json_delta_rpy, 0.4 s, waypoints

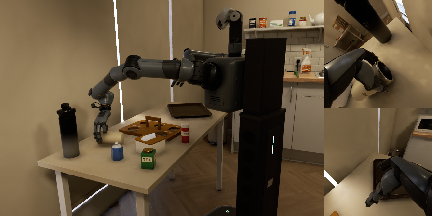R 598 -106 1003, 48 31 -82, 55 -84 0, 96, tips 17 -13 122, 29 106 123, 6 107 125, -18 107 121. L 535 485 795, -8 -7 -99, 63 -78 1, 73, tips 17 -1 124, 27 -87 125, 6 -92 125, -13 -41 66. Base. Camera -720 1089 1269, 75 -62 -24, -64 -77 -3

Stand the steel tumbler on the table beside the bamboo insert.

{"right": {"position": {"x": 0.0, "y": -0.2, "z": 0.0}, "thumb": {"thumb_x": 0.0, "thumb_y": 0.1, "thumb_z": 0.0}, "index": {"index_x": 0.0, "index_y": -0.1, "index_z": 0.0}, "middle": {"middle_x": 0.0, "middle_y": -0.1, "middle_z": 0.0}, "ring": {"ring_x": 0.0, "ring_y": -0.1, "ring_z": 0.0}}, "left": {"position": {"x": -0.8, "y": -0.1, "z": -9.2}, "rotation": {"roll": 0.0, "pitch": -0.1, "yaw": 0.0}, "grip": 0.51, "thumb": {"thumb_x": 0.9, "thumb_y": -19.6, "thumb_z": 0.8}, "index": {"index_x": -0.8, "index_y": 8.8, "index_z": 0.1}, "middle": {"middle_x": 0.0, "middle_y": 9.2, "middle_z": -0.9}, "ring": {"ring_x": 0.0, "ring_y": -0.3, "ring_z": -3.0}}}
